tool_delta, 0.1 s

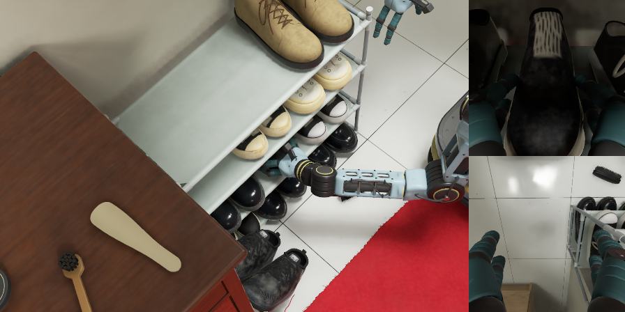R 267 1324 1063, 0 100 0, -72 0 -70, 112, tips 19 -66 131, 19 66 131, -19 66 131, -19 -66 131. L -101 1544 810, -65 38 66, 72 0 70, 65, tips 19 40 131, 19 -42 131, -19 -56 132, -19 55 132. Camera 1769, -12 88 46, 99 13 0

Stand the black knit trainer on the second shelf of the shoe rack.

R500500500500500500500 L498501501500500500506t500504500i500496500m500496500r500503500
